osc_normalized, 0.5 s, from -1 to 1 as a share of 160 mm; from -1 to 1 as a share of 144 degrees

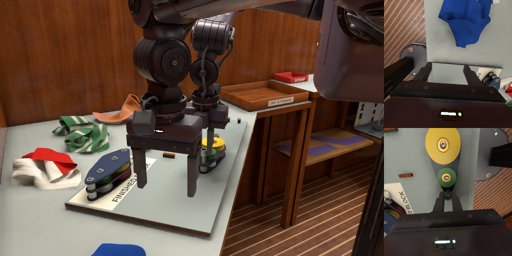R 388 73 82, 0 0 -100, -100 0 0, 17. L 385 347 147, 0 0 -100, 100 1 0, 79. Base. Camera 223 736 416, 27 -89 -37, -96 -29 0

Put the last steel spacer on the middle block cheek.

[0.002, 0.003, -0.134, 0.000, 0.000, 0.000, 0.85, 0.000, 0.000, 0.000, 0.000, 0.000, 0.000, -0.44, 0.000, 0.000, 0.000]
